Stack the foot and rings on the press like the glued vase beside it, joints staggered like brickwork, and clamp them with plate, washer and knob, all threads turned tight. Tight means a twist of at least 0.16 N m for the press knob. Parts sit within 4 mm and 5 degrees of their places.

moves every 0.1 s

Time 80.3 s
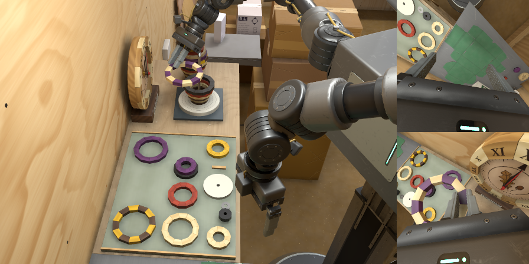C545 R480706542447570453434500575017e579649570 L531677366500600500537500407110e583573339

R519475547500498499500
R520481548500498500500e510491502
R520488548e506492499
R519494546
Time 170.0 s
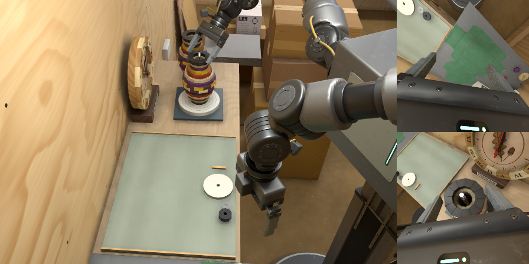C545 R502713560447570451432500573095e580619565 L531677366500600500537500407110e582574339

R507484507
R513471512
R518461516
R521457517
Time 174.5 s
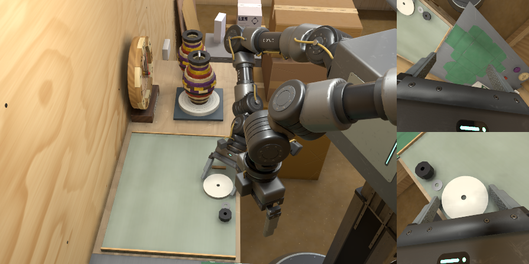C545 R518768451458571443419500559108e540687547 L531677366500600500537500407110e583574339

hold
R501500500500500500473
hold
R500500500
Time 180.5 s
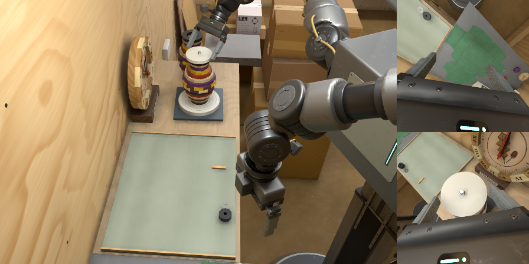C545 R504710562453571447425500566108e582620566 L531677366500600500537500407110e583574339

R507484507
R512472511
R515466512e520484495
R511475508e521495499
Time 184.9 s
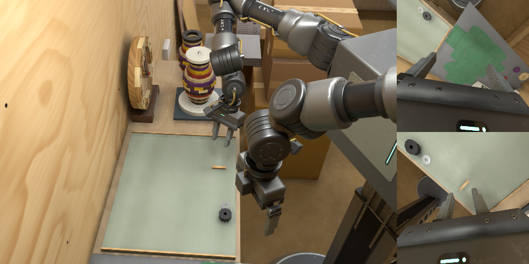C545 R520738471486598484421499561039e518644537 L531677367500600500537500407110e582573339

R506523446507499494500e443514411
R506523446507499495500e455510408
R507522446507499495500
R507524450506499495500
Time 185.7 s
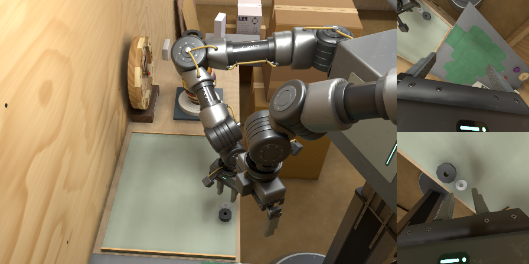C545 R525761435500600500420500559039e497660479 L531677366500600500537500407110e583574339

R500515498500500500500
R501508500
hold
hold
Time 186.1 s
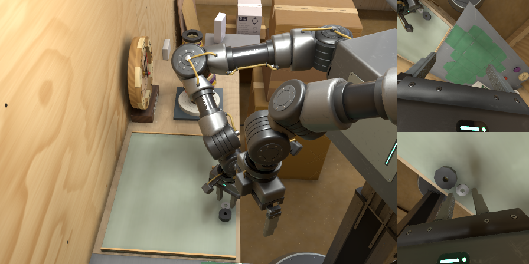C545 R525766434500600500420500559039e497663478 L531677366500600500537500407110e583574339

R500500500
hold
hold
hold
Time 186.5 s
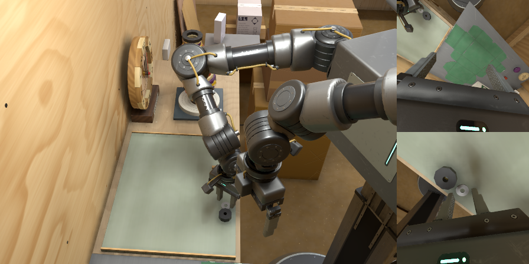C545 R524766434500600500420500559039e497663478 L531677366500600500537500407110e583574339

hold
R501500501
hold
hold
R500504499
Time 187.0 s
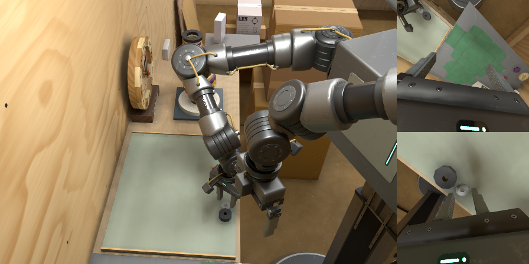C545 R525766434500600500420500559039e497663478 L531677366500600500537500407110e583574339

R500508499
R500509499
R499508499e501504497
R499506499e501503497
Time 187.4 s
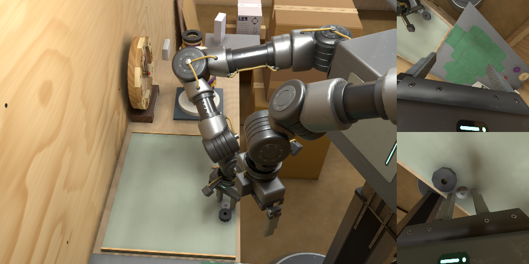C545 R524769434500600500419500559039e498666477 L531677366500600500537500407110e583574339

R500504499e500501498
hold
hold
hold
R500500500500500500473
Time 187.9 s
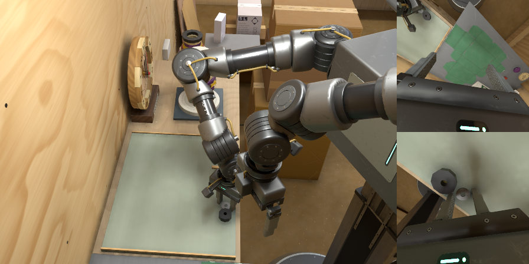C545 R524770434500600500420500559039e498666477 L531677366500600500537500407110e583574339

hold
hold
hold
hold
hold
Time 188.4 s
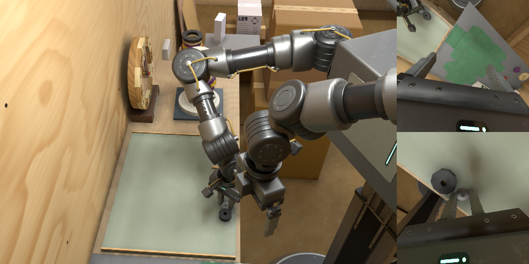C545 R524770434500600500420500559027e498666477 L531677366500600500537500407110e583574339

R500492500
R500484503
R501476512
R502473524500501500500
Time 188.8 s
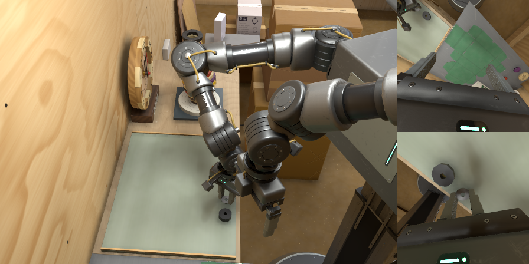C545 R525763437500600500420500559027e497662479 L531677366500600500537500407110e583574339

R503480538
R504490550
R505496555500501500500
R505496556e520504568
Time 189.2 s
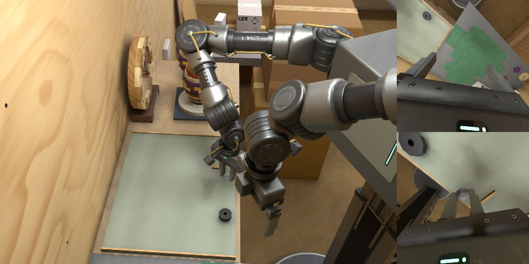C545 R526758457500600500420500561027e499657500 L531677366500600500537500407110e583574339

R504496555500501500500e526501569
R504496555501501500500e530497567
R505496554501501500500e538499566
R505495554500501500500e547498567
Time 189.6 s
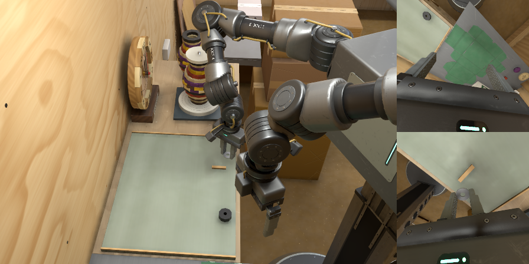C545 R528757480500600500421500562027e512658528 L531677366500600500537500407110e583574339

R504493555500502500500e552493562
R503489554
R502483552
R499478549500501500500
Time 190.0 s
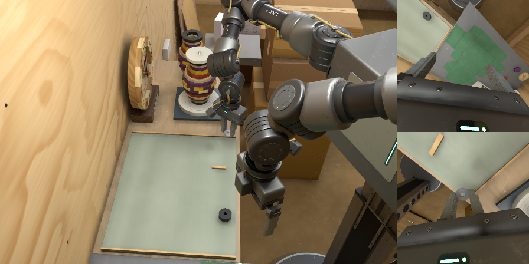C545 R529751502500600499422500563027e536654553 L531677366500600500537500407110e583574339

R498471546
R497466542501502500500
R495460537
R493459531e532493512 Le499500500
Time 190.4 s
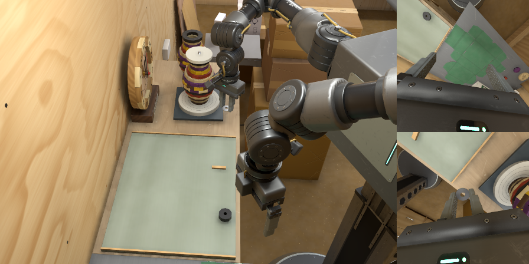C545 R527736519500600499423500564027e559652565 L531677366500600500537500407110e583574339

R493462524501501500500e519484506 Le499500501
R494469517e509477503 Le500500500
R494473512e506475500
R493471514e507474500
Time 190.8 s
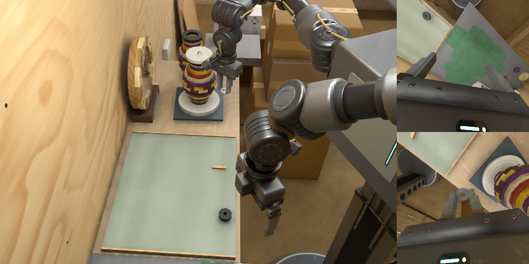C545 R525723526500600500424500565027e566644567 L531677366500600500537500407110e583574339

R490464521500501500500e510469499
R486461528500502500500e511465498
R482463534e508467496
R478468537500501500500e504470495
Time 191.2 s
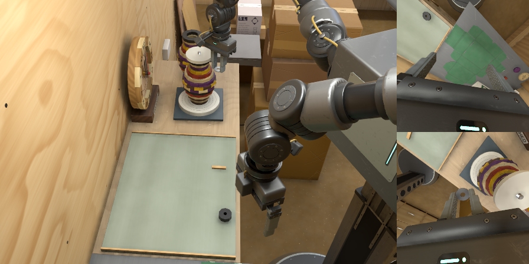C545 R519708539500600500425500566027e571630567 L531677366500600500537500407110e583574339

R474476541500501500500e497470492
R472485543e491471490
R471493542501501501500e484475488
R474500537501502501500e482479488
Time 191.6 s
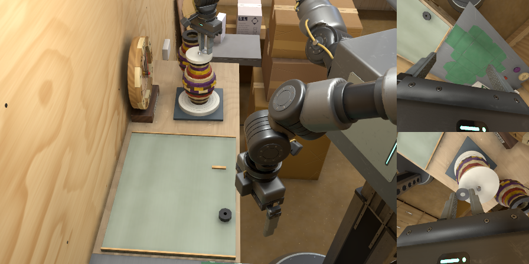C545 R508702556501600500426501567027e567619563 L531677366500600500537500407110e583574339

R482507527e483487490
R489510516e488495494
R495509507e494500498
R499505501
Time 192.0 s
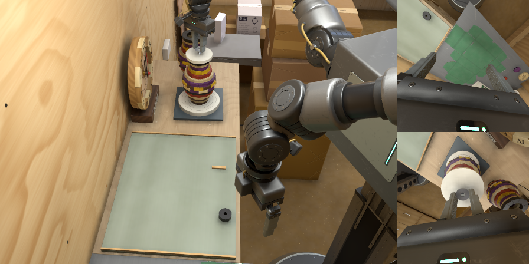C545 R503706562500600500427500568027e561616560 L531677366500600500537500407110e583574339

R501502500
hold
hold
R500500499
R500501499
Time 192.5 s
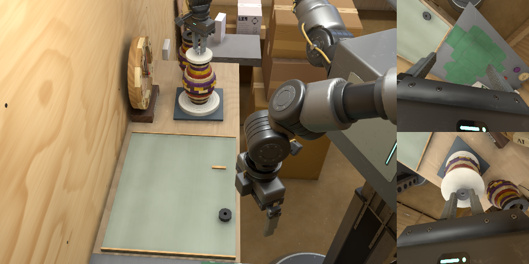C545 R503706562500600500427500568027e561616560 L531677366500600500537500407110e582573339

R500502499
R500502499
R501503499
R501504499
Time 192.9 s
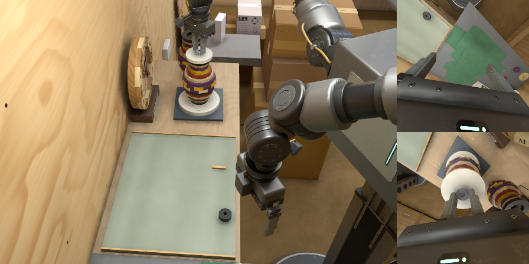C545 R503707562500600500427500568027e561616560 L531677366500600500537500407110e582573339

R500505500
R500505500
R500504500
R500502499500500500511
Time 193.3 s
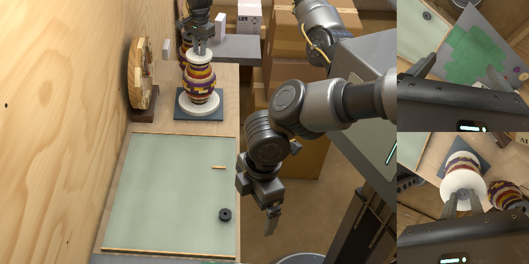C545 R503709562500600500427500568027e561618560 L531677366500600500537500407110e582573339

hold
hold
hold
R500500500
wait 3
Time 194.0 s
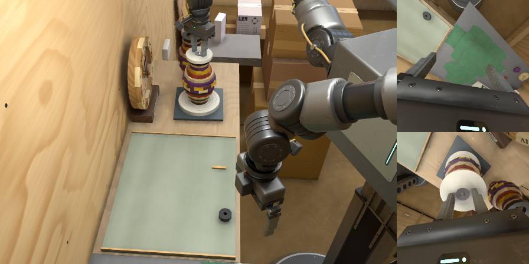C545 R503709562500600500427500568038e561618560 L531677366500600500537500407110e582573339

R501491499
R503483497500500500510
R510479487
R519482474
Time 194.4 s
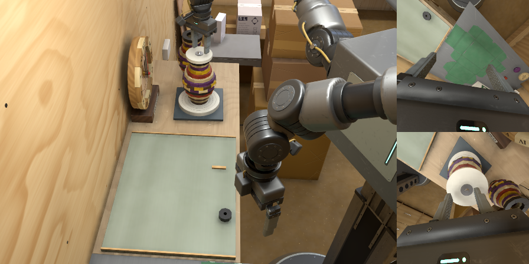C545 R506703558500600500427500568048e563614560 L531677366500600500537500407110e582573339

R527492462500499500500
R530504456
R530517455
R527526457
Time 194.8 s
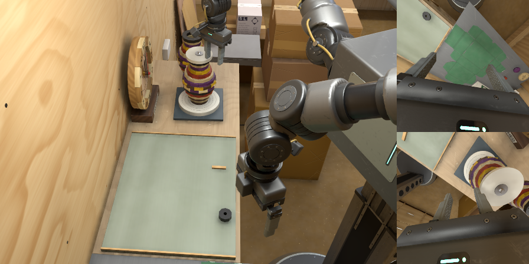C545 R518706541500600501426499567048e570612561 L531677366500600500537500407110e582574339

R522536459
R518541464
R514547468499499500500
R512549471
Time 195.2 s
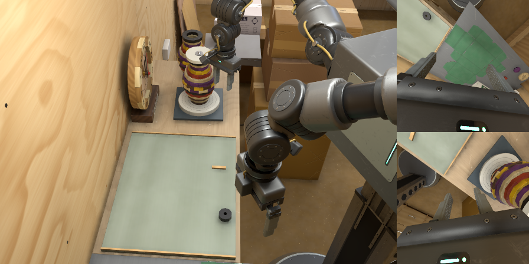C545 R525724526500600500426500567048e564622563 L531677366500600500537500407110e582573339

R510550471
R509548471
R507545465500499500500
R506541459
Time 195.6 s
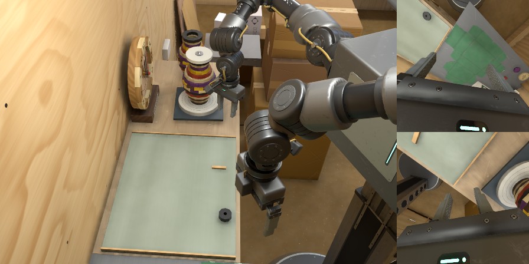C545 R528744513500600500425500566048e553644562 L531677366500600500537500407110e582573339

R504533454
R502526450e468571472
R500517452e462548466
R498509457500499500500e459522465
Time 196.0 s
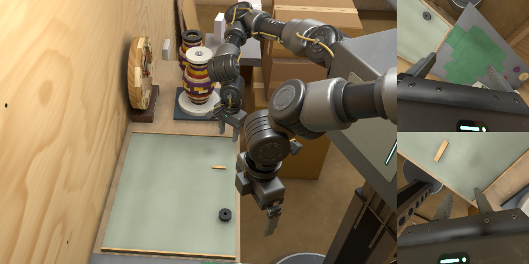C545 R529753493500600500425500566048e539671552 L531677366500600500537500407110e583574339

R498505460e458508463
R497503454e452503454
R496501447e448501443
R495500442e449499434
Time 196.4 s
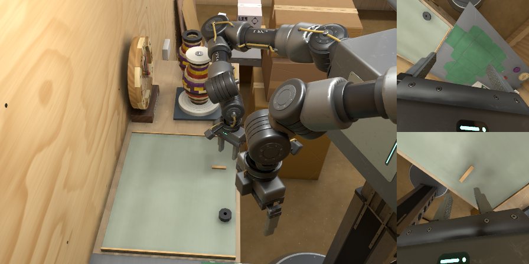C545 R527755473500600499425500566048e520673533 L531677366500600500537500407110e583574339

R496500442501499499500e454494432
R496499441e459487429
R496499442e466482430
R496499442e473477428
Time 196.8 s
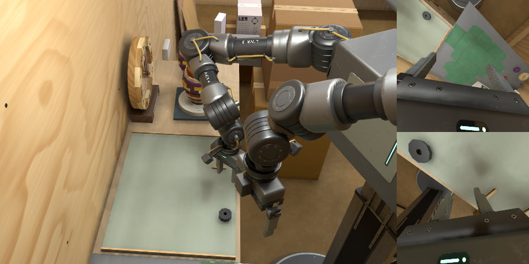C545 R525755449500600500424500565048e502668504 L531677366500600500537500407110e583574339

R496500443e481477429
R496502444499499500500e488476432
R496505448e495488443
R497510462e500501461
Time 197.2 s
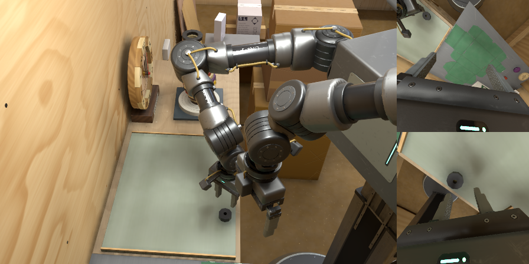C545 R523756426500600500424500564048e497660476 L531677366500600500537500407110e583574339

R499514477500500500500e502512478
R500512491e502510490
R500508498
R500504500
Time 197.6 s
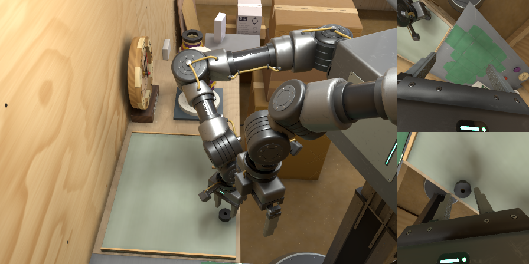C545 R523761423500600500424500564048e497663470 L531677366500600500537500407110e583573339

hold
hold
hold
R500506500
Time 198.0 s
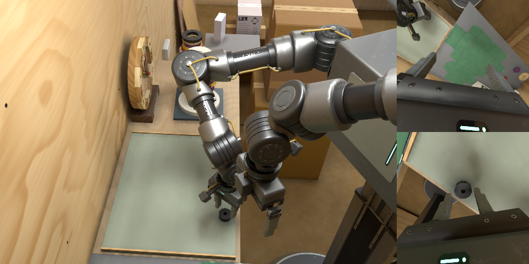C545 R523761422500600500423500564048e497664470 L531677366500600500537500407110e582574339

R500512500
R500516500
R500516500
R500512499
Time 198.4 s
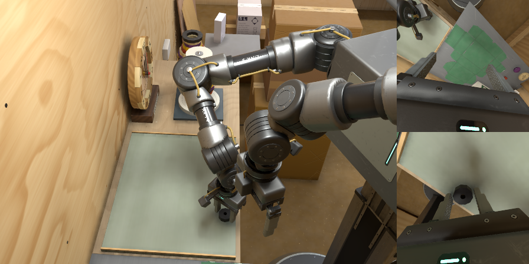C545 R523767422500600500424500564048e498668469 L531677366500600500537500407110e583574339

R500507500
hold
hold
hold
R500500500500501500473
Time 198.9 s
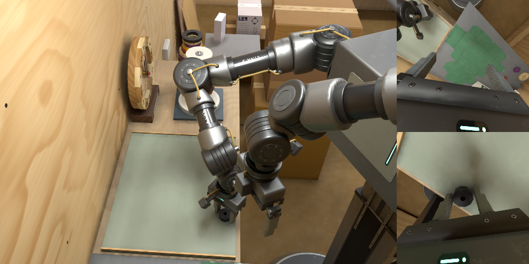C545 R523768422500600500423500564048e499670469 L531677366500600500537500407110e583574339

hold
hold
hold
hold
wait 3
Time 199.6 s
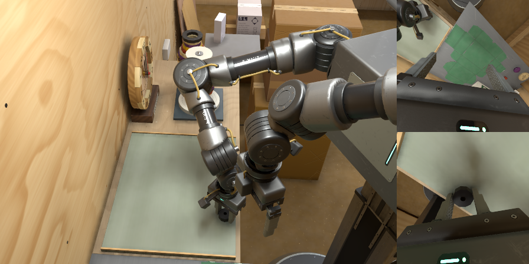C545 R523768422500600500424500565041e499670469 L531677366500600500537500407110e583574339

R501491500
R501482503
R501475514500498500500
R503475528500497500500
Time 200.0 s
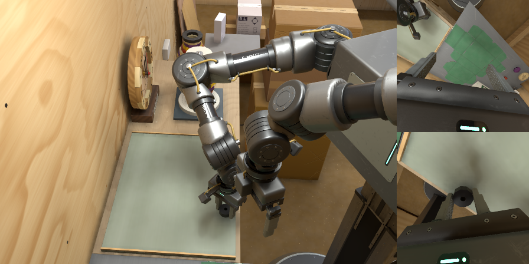C545 R523762424500600500423500564041e498665472 L531677366500600500537500407110e582574339

R503482543500495500500
R504491554500494500500
R505497559500494500500
R505498559500494500500e511494561
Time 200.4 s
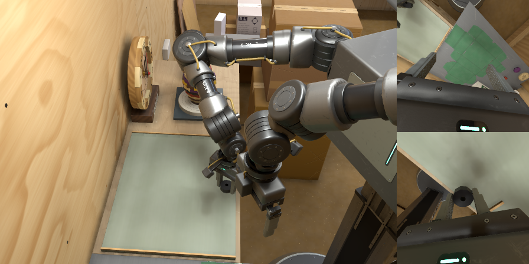C545 R525757445500600500419500558041e498662492 L531677366500600500537500407110e583574339

R506498559500494500500
R505497558501494500500
R505497559501494500500
R505497558500494500500
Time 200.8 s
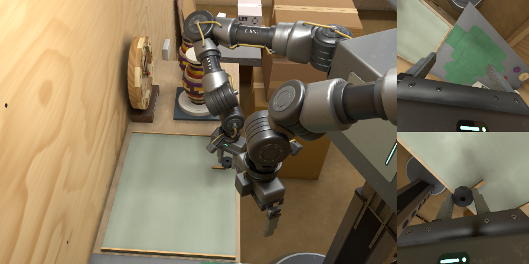C545 R527756469500600500414500551041e508659520 L531677366500600500537500407110e582574339

R505497559500494500500
R505495558500494500500
R504491556500493500500
R502485555501493500500
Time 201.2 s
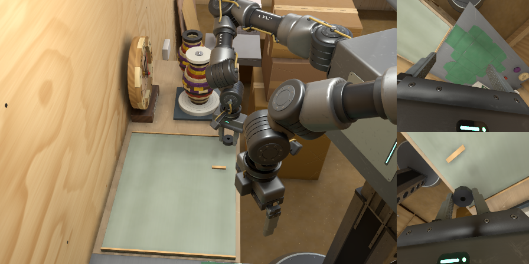C545 R529754493500600499410500543041e529656547 L531677366500600500537500407110e582574339

R500477553501493500500
R498470549501493500500
R496463544500493500500
R495460538500493500500
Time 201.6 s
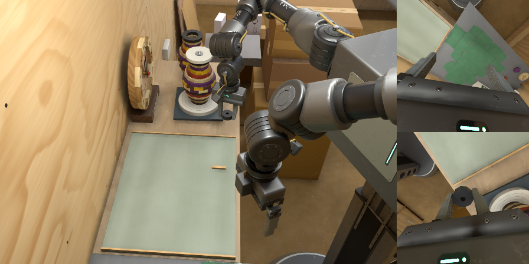C545 R528742514500600499406500533041e555651563 L531677366500600500537500407110e582574339

R494463528501495500500
R494470519501496500500e515491505 Le501500500
R494473513501497499500e508482503
R494473514501496499500e508475502
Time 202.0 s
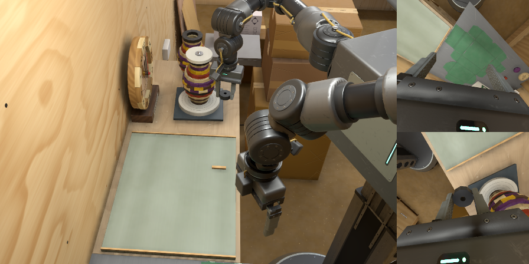C545 R526729524500600500404500527041e565648567 L531677366500600500537500407110e582573339

R492466518501496500500e510467501
R490461523500495500500e512466500
R486458528500494500500e511464498
R482459534500493501500e510464496
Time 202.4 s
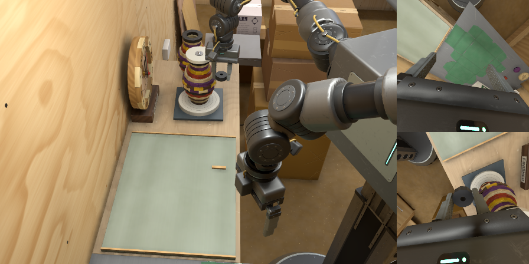C545 R522713533500600500402500520041e570634567 L531677366500600500537500407110e583573339

R477466539500493500500e505466494
R473473543500493500500e497468491
R470484544500493500500e490470489
R470492544501494501500e483472486
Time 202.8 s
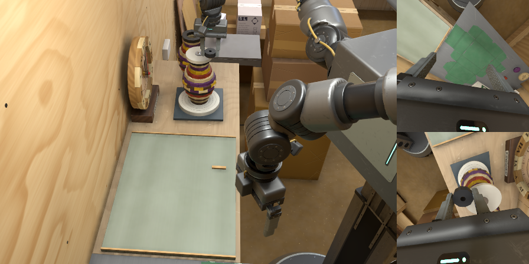C545 R511702550501600499400501510041e569620563 L531677366500600500537500407110e583574339

R475501535501495501500e480480487
R483507524501496501500e484489491
R491509513e490495495
R497507505e495497497
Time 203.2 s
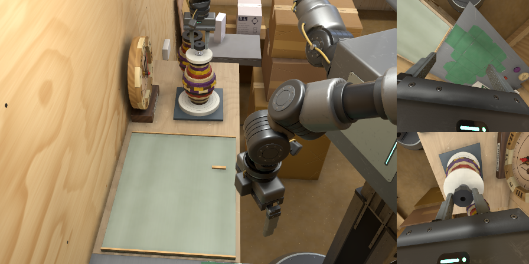C545 R503703562500600500400500504041e562614559 L531677366500600500537500407110e583574339

R500504501e500498499
Re500498499
hold
hold
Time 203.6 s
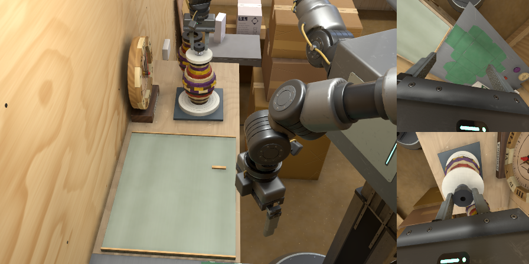C545 R503704562500600500400500504041e561613559 L531677366500600500537500407110e583574339

hold
R501501499
R501502499
R501502499
R500502499
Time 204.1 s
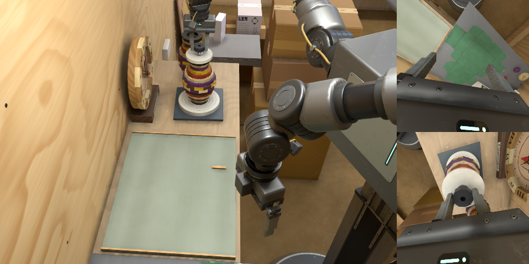C545 R503705562500600500400500504041e561614559 L531677366500600500537500407110e583574339

R500502499
R500502499
R501499500
hold
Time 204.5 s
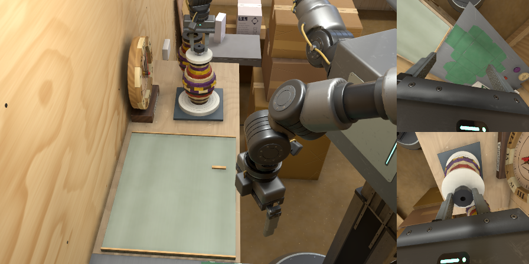C545 R503706562500600500400500504040e561614559 L531677366500600500537500407110e583574339

hold
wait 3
R501500499
R501501499500503500500
R501501499500519500500
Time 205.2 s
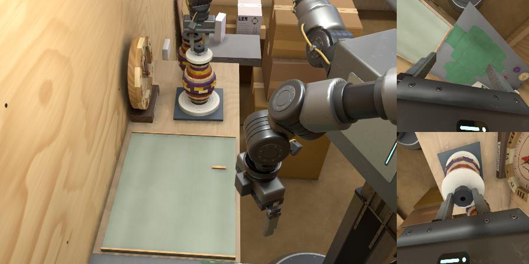C545 R503706562500600500400500506040e561614559 L531677366500600500537500407110e583574339

R501501499500536500500
R501501499500549500500e501504502
R501501499500556500500
R501501499500558500500e500498499
